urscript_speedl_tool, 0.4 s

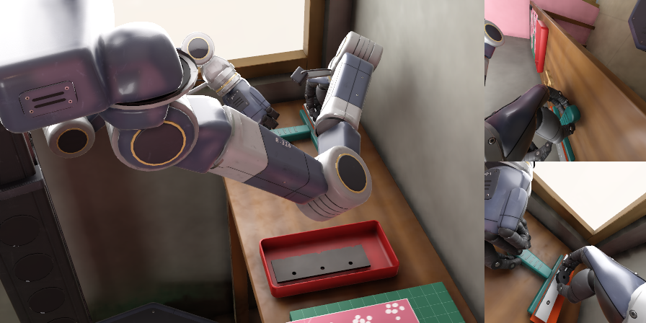R 139 787 1045, 0 100 -1, -30 1 95, 21, tips 13 29 124, 24 65 125, 6 65 125, -10 43 56, -22 42 51. L 32 816 1020, 58 76 28, -31 -11 94, 26, tips 16 -25 124, 24 -67 125, 6 -66 125, -10 -43 56, -22 -42 51. Base. Camera 1638, -2 66 75, 100 3 0

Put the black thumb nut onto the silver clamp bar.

speedl(in_tool([0.000, -0.001, 0.001, 0.01, 0.00, 1.73]), a=5) # right
rq_move(239) # right
set_thumb([0.004, 0.000, 0.000]) # right
set_index([0.000, 0.000, 0.000]) # right
set_middle([0.000, 0.000, 0.000]) # right
set_ring([0.000, 0.000, 0.000]) # right
set_little([0.000, 0.000, 0.000]) # right
speedl(in_tool([0.000, 0.000, 0.000, 0.00, 0.00, 0.00]), a=5) # left
rq_move(223) # left
set_thumb([0.000, 0.000, 0.000]) # left
set_index([0.000, 0.000, 0.000]) # left
set_middle([0.000, 0.000, 0.000]) # left
set_ring([0.000, 0.000, 0.000]) # left
set_little([0.000, 0.000, 0.000]) # left
set_base([0.000, 0.000, 0.000])
